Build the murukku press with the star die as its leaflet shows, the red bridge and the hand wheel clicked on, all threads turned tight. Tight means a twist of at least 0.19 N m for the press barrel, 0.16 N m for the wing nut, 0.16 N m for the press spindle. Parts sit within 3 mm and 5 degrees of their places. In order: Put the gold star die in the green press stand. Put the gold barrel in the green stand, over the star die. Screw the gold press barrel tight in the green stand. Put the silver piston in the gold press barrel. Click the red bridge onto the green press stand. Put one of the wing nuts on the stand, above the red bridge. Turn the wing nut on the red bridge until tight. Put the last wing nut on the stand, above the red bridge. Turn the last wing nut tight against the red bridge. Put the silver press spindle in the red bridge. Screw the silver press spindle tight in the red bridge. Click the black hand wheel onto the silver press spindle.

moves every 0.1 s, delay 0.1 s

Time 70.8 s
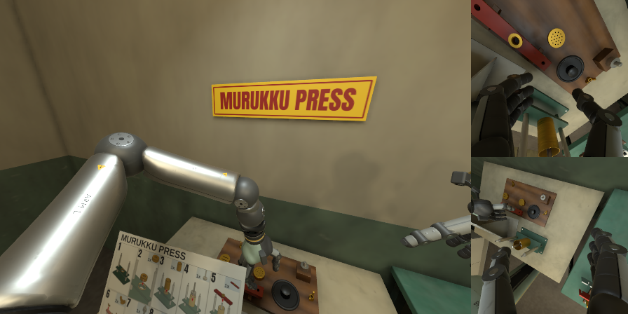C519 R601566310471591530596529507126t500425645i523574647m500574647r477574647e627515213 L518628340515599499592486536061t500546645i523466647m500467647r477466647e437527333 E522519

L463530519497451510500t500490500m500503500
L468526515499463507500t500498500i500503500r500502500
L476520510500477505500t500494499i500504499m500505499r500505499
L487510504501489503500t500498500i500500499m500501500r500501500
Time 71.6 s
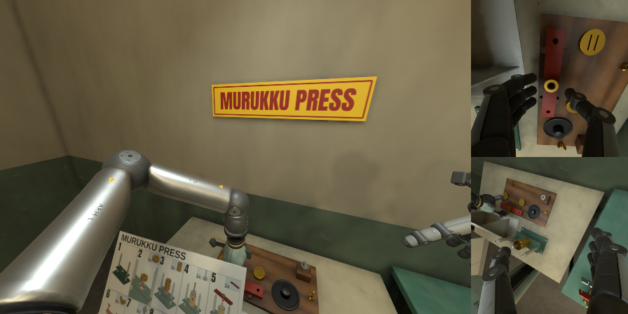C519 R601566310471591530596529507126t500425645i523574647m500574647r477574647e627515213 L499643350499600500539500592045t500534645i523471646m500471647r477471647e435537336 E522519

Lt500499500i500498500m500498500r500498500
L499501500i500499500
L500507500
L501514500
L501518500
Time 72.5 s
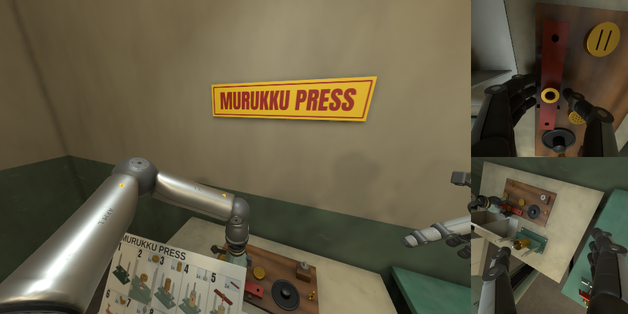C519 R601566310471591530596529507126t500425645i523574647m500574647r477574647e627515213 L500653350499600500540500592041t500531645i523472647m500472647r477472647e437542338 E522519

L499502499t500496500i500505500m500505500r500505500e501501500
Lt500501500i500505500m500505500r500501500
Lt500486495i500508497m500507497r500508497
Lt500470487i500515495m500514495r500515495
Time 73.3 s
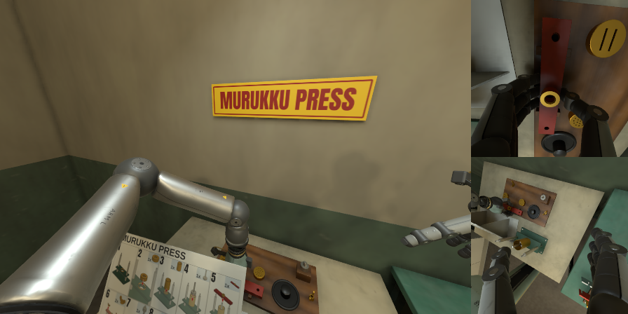C519 R601566310471591530596529507126t500425645i523574647m500574647r477574647e627515213 L500654350499600500540500592025t500523644i523480646m500480646r477480646e438542338 E522519

L515475492r500522492
L526466485
L533461480
L535461477
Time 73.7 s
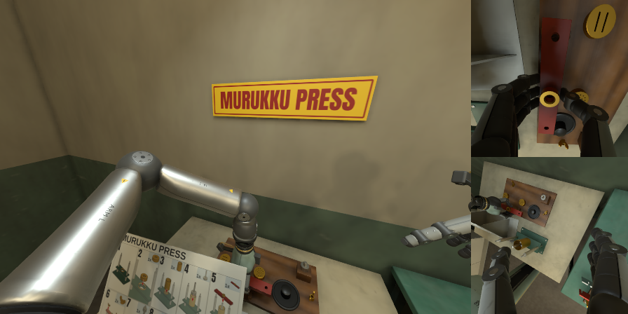C519 R601565310471591530596529507126t500425645i523574647m500574647r477574647e627515213 L508643346499600501540500592025t500523644i523480646m500479646r477479646e441538337 E522519

L535461475
L533463474e527479491
L531463473500500499500e526480490
L530462471e525480488
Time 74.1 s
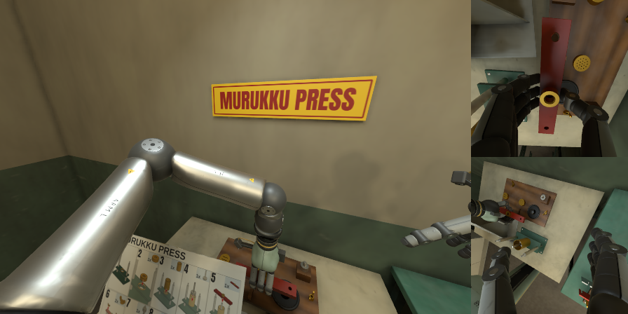C519 R601566310471591530596529507126t500425645i523574647m500574647r477574647e627515213 L522628335499600501540500592025t500522644i523480646m500479646r477479646e452529334 E522519

L526463468e523481487
L524463465e522475482
L519463462e519470478
L514464460e514474480
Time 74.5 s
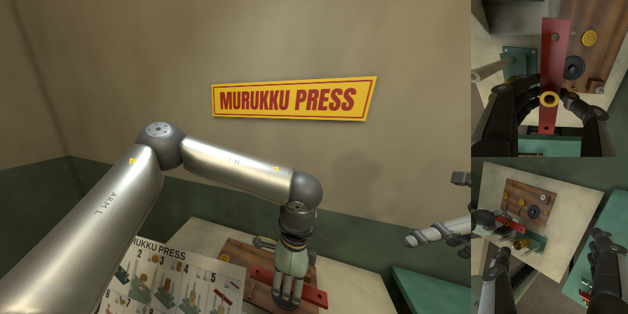C519 R601566310471591530596529507126t500425645i523574647m500574647r477574647e627515213 L534613321500600501539499592025t500522644i523479646m500479646r477479646e462520328 E522519

L507468456e510481484
L501473453e507485487
L495481450499500500500e505489490
L491490450e506494493
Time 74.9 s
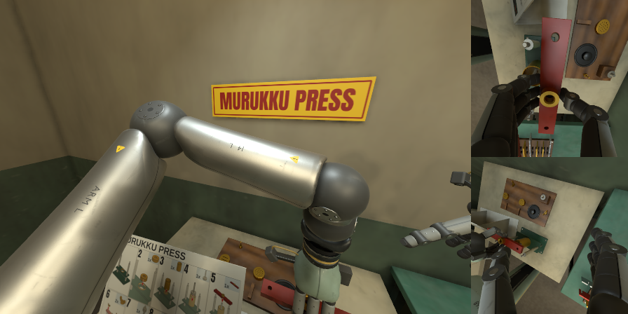C519 R601566310471591530596529507126t500425645i523574647m500574647r477574647e627515214 L537601302500600501539499592025t500522644i523479646m500479646r477479646e466510320 E522519

L490500459e506499497
L491504471e506501498
L494503484
L497501494
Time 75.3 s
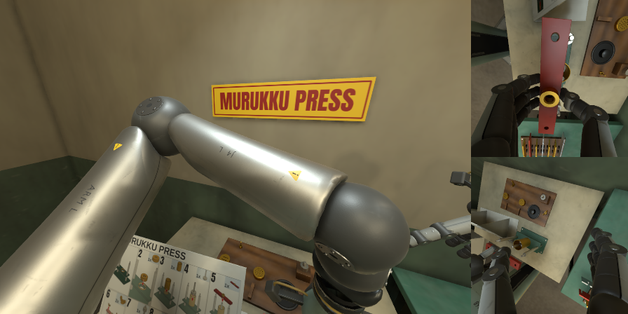C519 R601566310471591530596529507126t500425645i523574647m500574647r477574647e627515214 L533601287500600501539499592025t500522644i523479647m500479646r477479646e468509319 E522519

hold
hold
hold
L500498506500499500500
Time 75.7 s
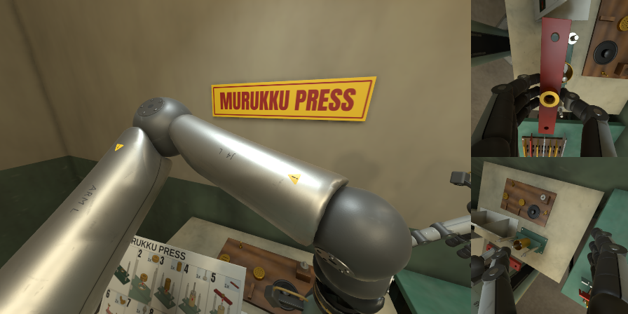C519 R601566310471591530596529507126t500425645i523574647m500574647r477574647e627515214 L533602286500600501539500592025t500522644i523479647m500479646r477479646e469509318 E522519

L501498513
L502499517
L502501516
L502501511
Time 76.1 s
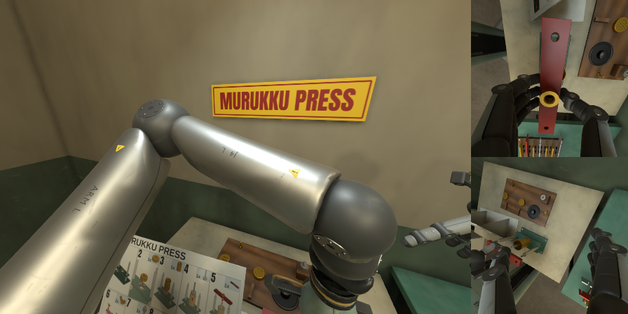C519 R601566310471591530596529507126t500425645i523574647m500574647r477574647e627515214 L534602292499600500539500592025t500522644i523479647m500479646r477479646e468510319 E522519

L500500504
L499499500501499500500
hold
L499498499500500500500
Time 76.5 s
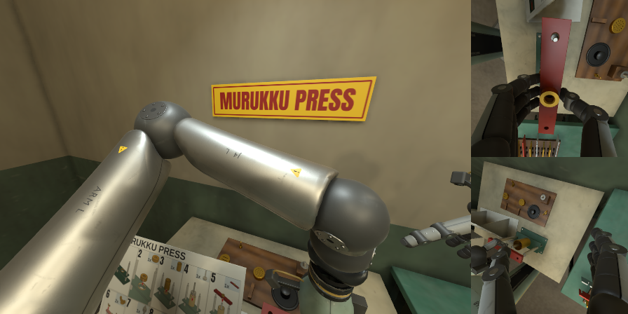C519 R601566310471591530596529507126t500425645i523574647m500574647r477574647e627515214 L535603294499600501538499593025t500522644i523479647m500479646r477479646e468511320 E522519

hold
hold
Lt500464480i500522491m500522491r500523491
L498499499
L498502499
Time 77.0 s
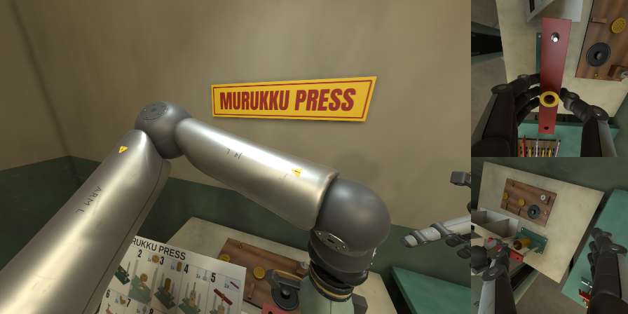C519 R601566310471591530596529507126t500425645i523574647m500574647r477574647e627515214 L535603294499600501538500592025t500522644i523479647m500479646r477479646e468511320 E522519

L499503499
L499503499
L498503499
L498504499
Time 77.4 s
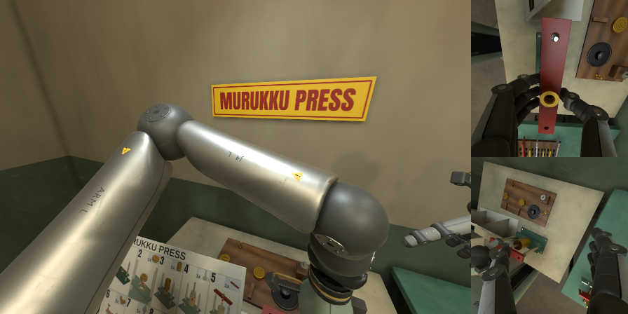C519 R601566310471591530596529507126t500425645i523574647m500574647r477574647e627515214 L535605294499600501538500592025t500522644i523480646m500479646r477479646e469512320 E522519

hold
hold
hold
L498503499
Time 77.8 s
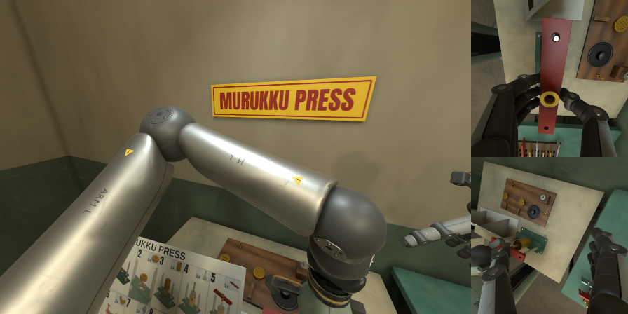C519 R601566310471591530596529507126t500425645i523574647m500574647r477574647e626515214 L535607294499600501538500592025t500522644i523480646m500479646r477479646e469512321 E522519

L498508499
L498511499
L498511499
L497511499
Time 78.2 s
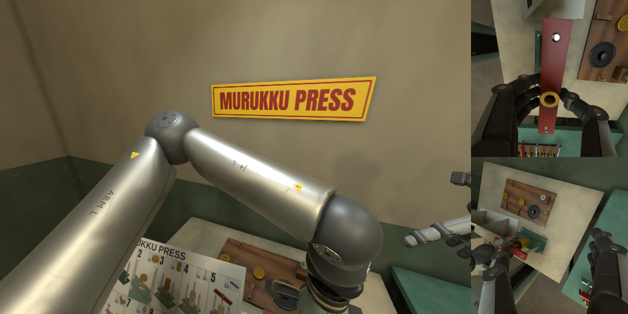C519 R601566310471591530596529507126t500425645i523574647m500574647r477574647e626515214 L535610294499600501538500592025t500523644i523480646m500480646r477480646e470514322 E522519

L497513499
L497514499t500462479m500521492r500521492
L497512499
L497504500e503500498
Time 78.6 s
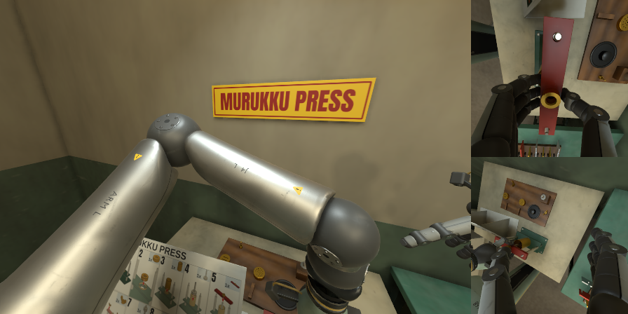C519 R601566310471591530596529507126t500425645i523574647m500574647r477574647e627515214 L536611294500600501538499593025t500524644i523481645m500481645r477481645e471516323 E522519

L497498500e500496497
L497497499
L497497499
hold
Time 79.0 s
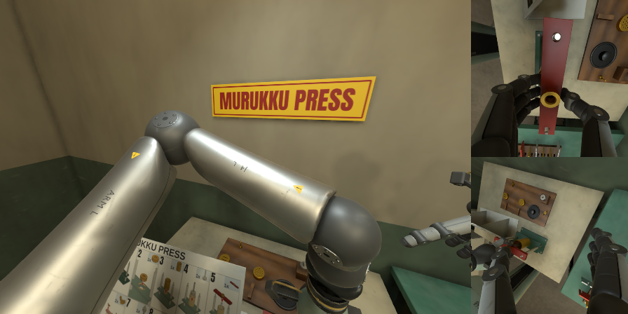C519 R601566310471591530596529507126t500425645i523574647m500574647r477574647e626515214 L535611294499600500538500592025t500523644i523481646m500480646r477480646e470514322 E522519

hold
L497499499t500467484i500516494m500520493r500516494
Lt500474490i500502500m500511498r500502500
Lt500497504i500478506m500491504r500478506
Lt500529507i500438497m500467505r500438497
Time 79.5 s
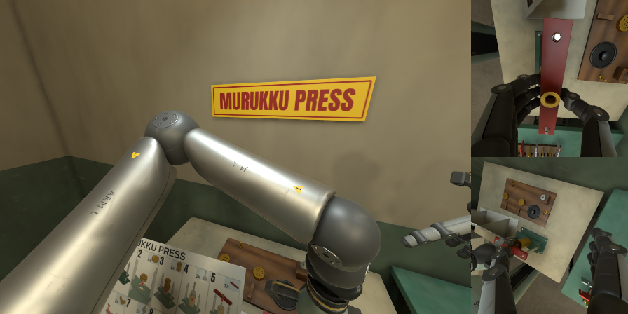C519 R601566310471591530596529507126t500425645i523574647m500574647r477574647e626515214 L535611294499600500538500593026t500523644i523479647m500479647r477478647e470514322 E522519

Lt500546502i500429487m500452500r500430487
Lt500544498i500449484
Lt500530495i500477488m500475495
Lt500516496i500489492r500487491
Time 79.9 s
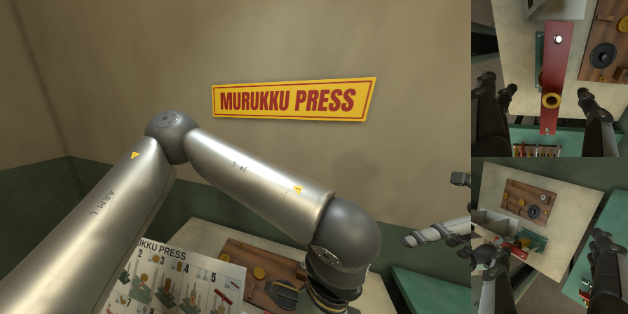C519 R601566310471591530596529507126t500425645i523574647m500574647r477574647e627515214 L535611294499600501538500592111t500563649i523408638m500434649r477410638e470514322 E522519

Lt500509497r500491493
L499497500t500504498i500492493m500500499r500492494
L498486499t500498499m500505500
L498476501t500494499m500508500
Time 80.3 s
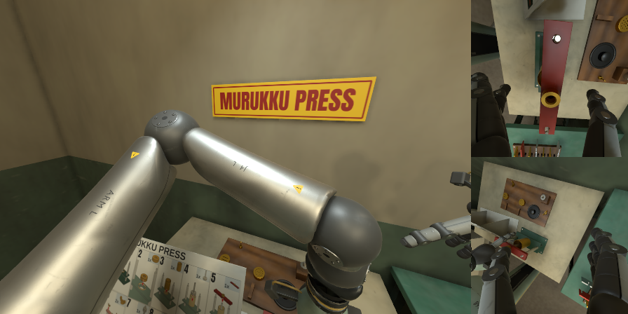C519 R601566310471591530596529507126t500425645i523574647m500574647r477574647e627515214 L535610294499600501538500592126t500573646i523401633m500428647r477398630e470514322 E522519

L494478512500496500500t500491499m500510500
L489487527500492499500t500490499m500510499
L484494542500484499500t500491499i500498498m500510499e471494502
L480499552500477499500t500493500m500510500e470494502
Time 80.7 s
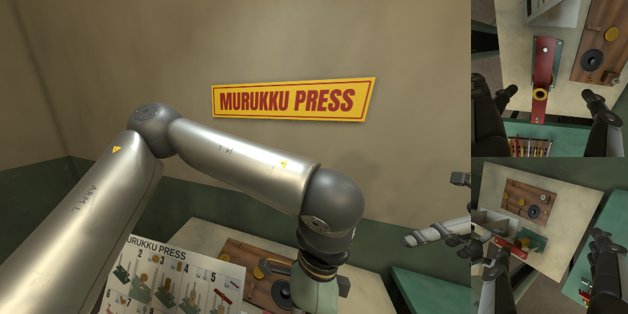C519 R601566310471591530596529507126t500425645i523574647m500574647r477574647e627515214 L532602302500600500530500595104t500563645i523399631m500441647r477397629e464511322 E522519

L479502554500472499500t500494500m500511500e472504508
L480507554500469499500t500494500m500511500e477513512
L481513554500467499500t500493500m500512500e481517513
L481517554500465499500t500492500m500512500e483519514
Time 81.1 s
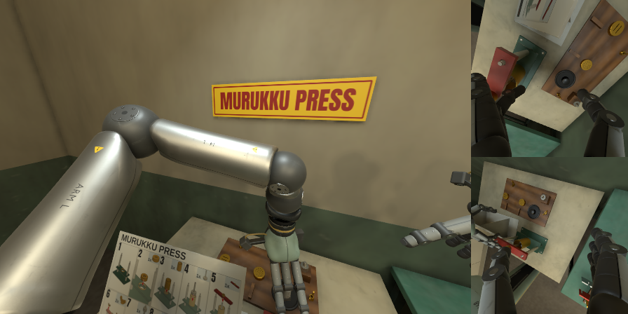C519 R601566310471591530596529507126t500425645i523574647m500574647r477574647e627515214 L524604326501600500487500599084t500556645i523400632m500454646r477397629e452512325 E522519

L481521552500463499500t500491500m500512500e486522515
L482525550500461499500t500491500m500511500e489524514
L482528548499461498500t500491500m500511500e491527514
L482529547499463498500t500491500m500512500e493527513
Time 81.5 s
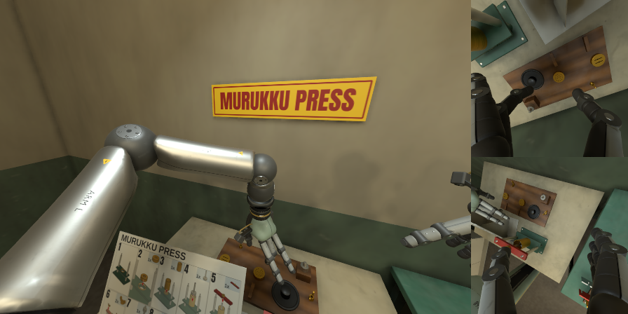C519 R601566310471591530596529507126t500425645i523574647m500574647r477574647e627515213 L517614348503600500435502576061t500547645i523400632m500468647r477397629e445521330 E522519

L482531547499465499500t500491500m500512500e497527512
L482531547499468499500t500490500m500511500e501527511
L483531547499471499500t500489500m500505500e503525509
L484529547500476499500t500488500m500504500e507527509
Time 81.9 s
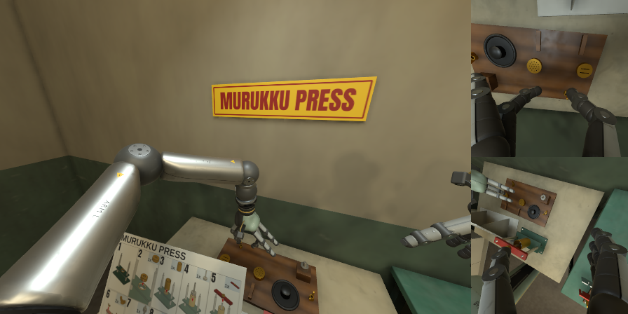C519 R601566310471591530596529507126t500425645i523574647m500574647r477574647e627515213 L510628369504600499406504535037t500536645i523400632m500481647r477397629e443533336 E522519

L485529547500481499500t500488499e512531509
L487528544500487499500t500488499m500502500
L491524536501493500500t500495499m500506498
L495517525t500485495i500500499m500525489r500503502
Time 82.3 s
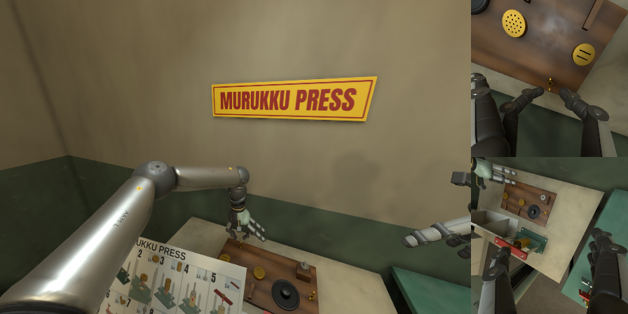C519 R601566310471591530596529507126t500425645i523574647m500574647r477574647e627515213 L504641389505600499401505509022t500523645i523400632m500484647r477397629e447545339 E522519

L498509512t500498500i500497497m500499500r500501500
L499503504t500497501r500499499
Li500497498m500487505
hold
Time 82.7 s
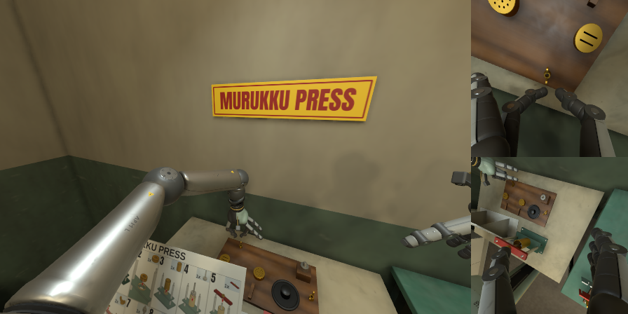C519 R601566310471591530596529507126t500425645i523574647m500574647r477574647e627515213 L503644394505600500401505509013t500518644i523401633m500487645r477398629e452549339 E522519

Li500496496
Li500497497
Li500498498
hold
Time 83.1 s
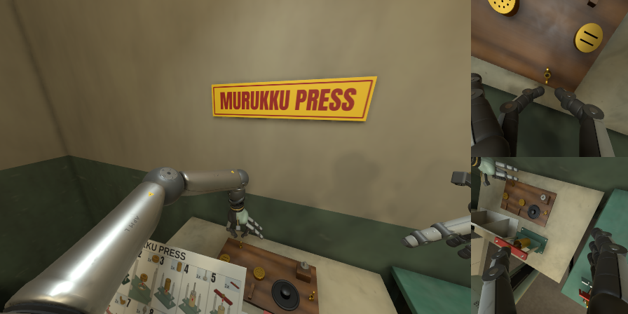C519 R601566310471591530596529507126t500425645i523574647m500574647r477574647e627515213 L503644394505600500401505509015t500518645i523398629m500484646r477397629e452549339 E522519

L500503499
L503510500
L505517500499500500500
L504521500
L502519500t500497500m500503500
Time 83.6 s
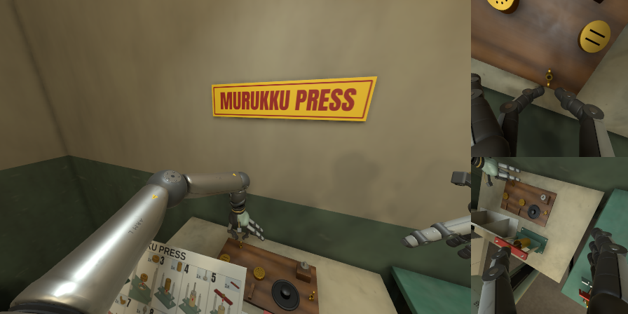C519 R601566310471591530596529507126t500425645i523574647m500574647r477574647e627515213 L505648395505600500401505509015t500518645i523398629m500484646r477397629e455552340 E522519

L501515500500500499500t500495500m500505500
L500509500t500495500
Lt500495500m500505500
Lt500495500m500505500
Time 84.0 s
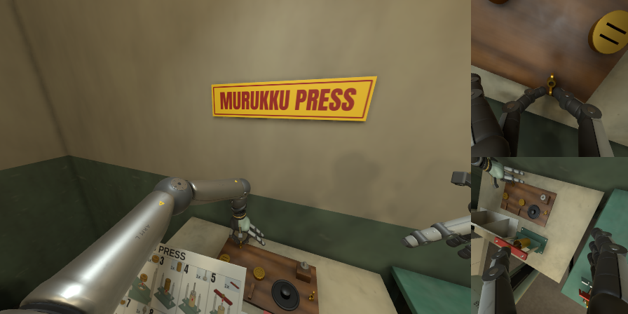C519 R601566310471591530596529507126t500425645i523574647m500574647r477574647e627515213 L506655395506600499401506509008t500514645i523398629m500488647r477397629e457557340 E522519

Lt500495500m500505500
Lt500495500m500505500
Lt500498499m500504498r500501501
Lt500495497i500504503m500510495r500504504
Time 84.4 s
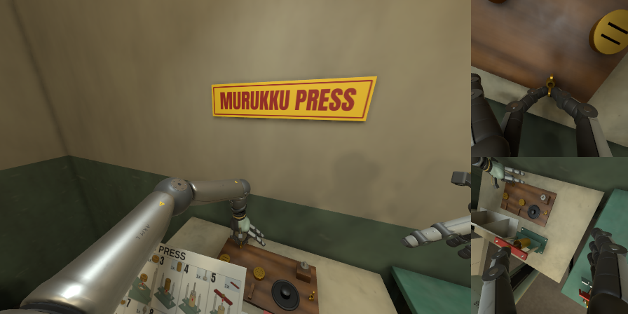C519 R601566310471591530596529507126t500425645i523574647m500574647r477574647e627515213 L506656395506600499401506509001t500510645i523398629m500491647r477397629e457557340 E522519

L499497498t500491495i500506505m500516492r500506505
L499491497t500490495i500506505m500515492r500506505
L502482490500499500500t500490495i500506505m500516492r500506505
L506473477500498500500i500506505r500506505
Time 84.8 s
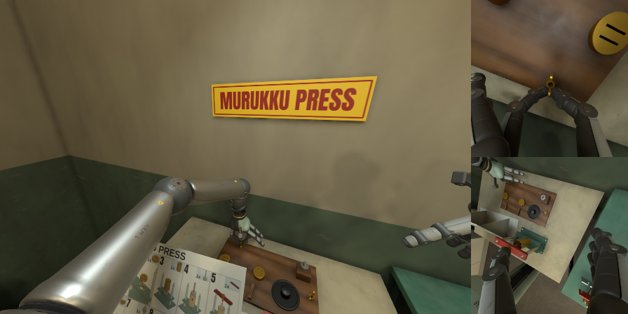C519 R601566310471591530596529507126t500425645i523574647m500574647r477574647e627515213 L506654394506600499401506509000t500509644i523403633m500493646r477402633e456556340 E522519

L510467467500497500500t500490496i500507505r500507505e484475498
L511464461500497500500i500507504
L512464459500497500500i500507504
L512465459499497500500i500507504r500504502
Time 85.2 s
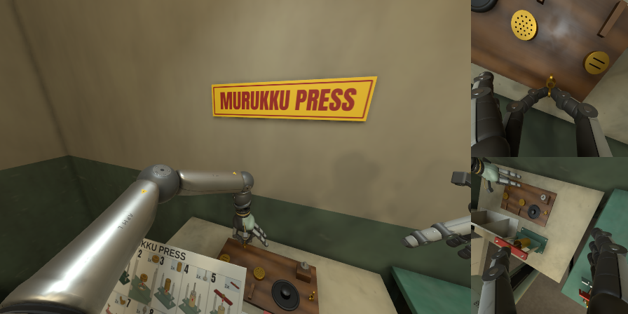C519 R601566310471591530596529507126t500425645i523574647m500574647r477574647e627515213 L510641382506600500400506505000t500509644i523411639m500493646r477410639e449546339 E522519

L513465459499497500500i500507504r500505503e496476494
L512465458499497500500i500507503r500505503e499472492
L512466457499496500500i500505502r500505503e501470490
L512466457499496500500e503471489
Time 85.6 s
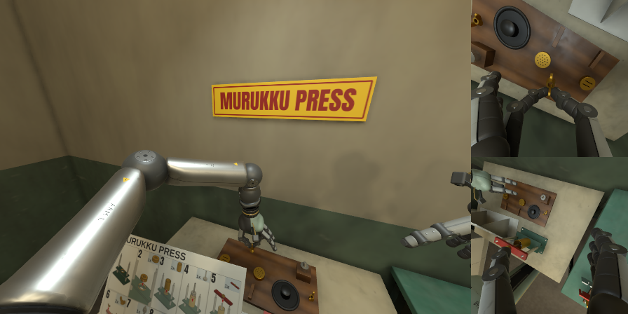C519 R601566310471591530596529507126t500425645i523574647m500574647r477574647e627515213 L515627365506600500400506500000t500509645i523419644m500493646r477415642e444536336 E522519

L512466458500497500500e505470487
L511467457499497500500e505470485
L508468456499496500500e503476487
L506469454499496500500e502476486
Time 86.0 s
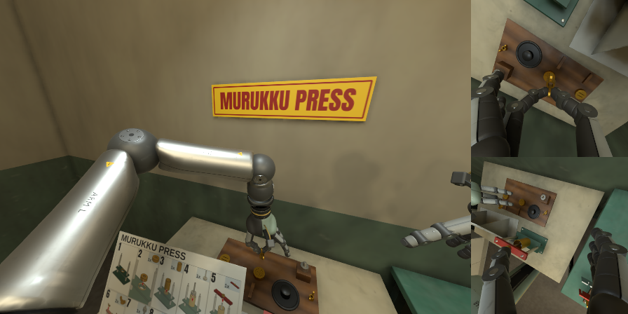C519 R601566310471591530596529507126t500425645i523574647m500574647r477574647e627515213 L521612346506600501400506495000t500509645i523421644m500493646r477418644e445522331 E522519

L503473452499496500500e500474484
L499478450499496500500e498480487
L494486449e496489492
L490494450500499500500e495494496
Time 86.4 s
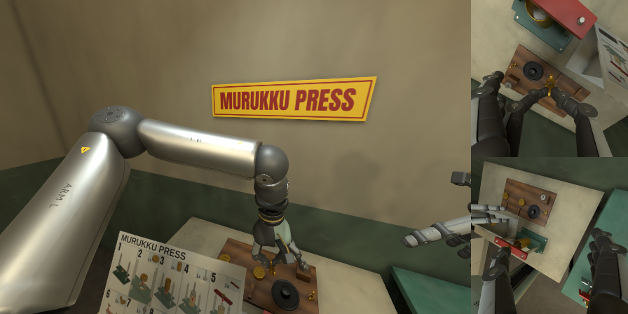C519 R601566310471591530596529507126t500425645i523574647m500574647r477574647e627515214 L522601326506600501401506488000t500509645i523421644m500493646r477418644e444512325 E522519

L489499457499499500500e496497498
L490502468499499500500
L494502481
L497501491
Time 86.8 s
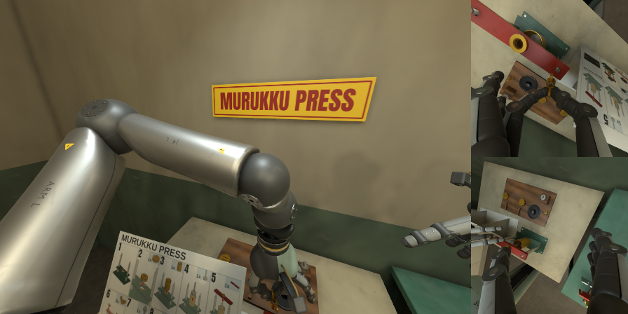C519 R601566310471591530596529507126t500425645i523574647m500574647r477574647e627515214 L518600308506600501401506487000t500509645i523421644m500493646r477418644e443510323 E522519

hold
hold
hold
L496501496
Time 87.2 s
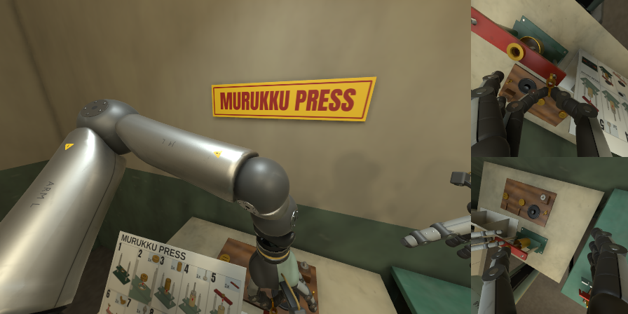C519 R601566310471591530596529507126t500425645i523574647m500574647r477574647e627515214 L518600306506600501401506487000t500509645i523421644m500493646r477418644e443510323 E522519

L494502494
L495503495
L498504497
hold
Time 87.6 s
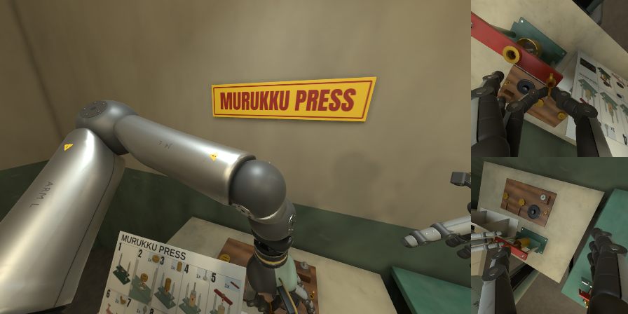C519 R601566310471591530596529507126t500425645i523574647m500574647r477574647e627515214 L517601304506600501401506487000t500509645i523421644m500493646r477418644e442510323 E522519

hold
hold
hold
L498501499
L498503499
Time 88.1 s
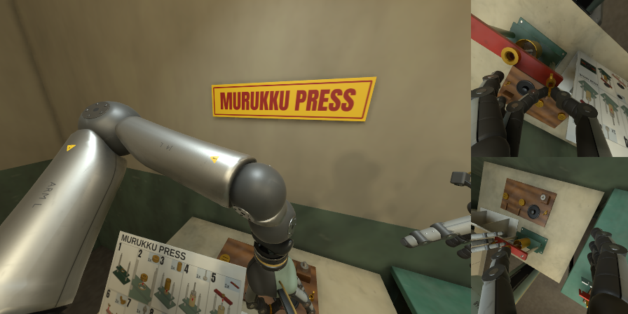C519 R601566310471591530596529507126t500425645i523574647m500574647r477574647e627515214 L517602304506600501401506487000t500509645i523421644m500493646r477418644e443511324 E522519

L499504500
L499504500
L499503499
L499499499
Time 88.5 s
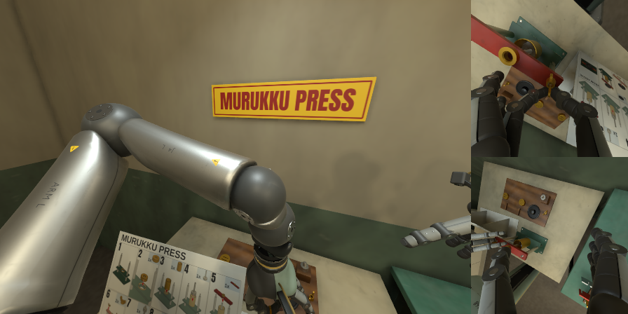C519 R601566310471591530596529507126t500425645i523574647m500574647r477574647e627515214 L517604304506600501401506487000t500509645i523421644m500493646r477418644e443511324 E522519

hold
hold
hold
hold
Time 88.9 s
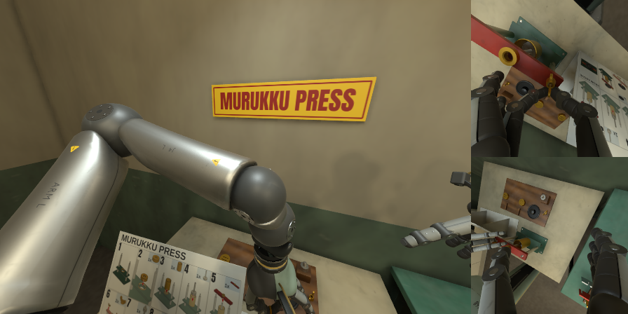C519 R601566310471591530596529507126t500425645i523574647m500574647r477574647e627515214 L517604304506600501401506487000t500509645i523421644m500493646r477418644e443511324 E522519

hold
L500500499500516499500
L502500500501530499500t500492497i500501501m500511495
L501500500501523500500t500497499i500501500m500504499
Lt500501500i500500499m500499500
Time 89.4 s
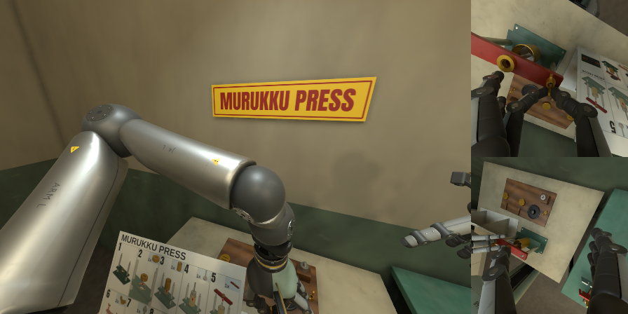C519 R601566310471591530596529507126t500425645i523574647m500574647r477574647e627515214 L517604304506600500401506509000t500509645i523421645m500493646r477418644e443512325 E522519

L499499499500501500500i500499500
Lt500501500i500499500
Lt500501500m500500499
Lt500503500m500497500
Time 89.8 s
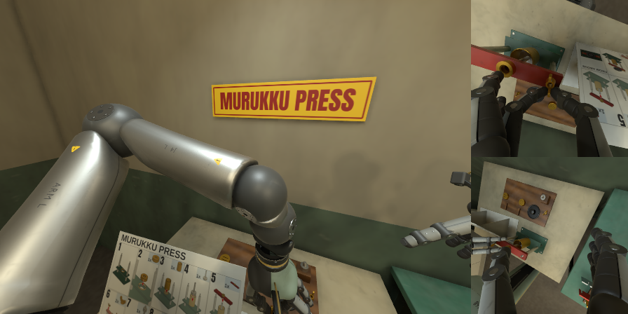C519 R601566310471591530596529507126t500425645i523574647m500574647r477574647e627515214 L517603304506600499401506516002t500511645i523421644m500491647r477418644e443511324 E522519

Lt500506500i500492496m500494500r500493496
Li500486492r500489493
Li500486492r500485490
Li500487491r500487490
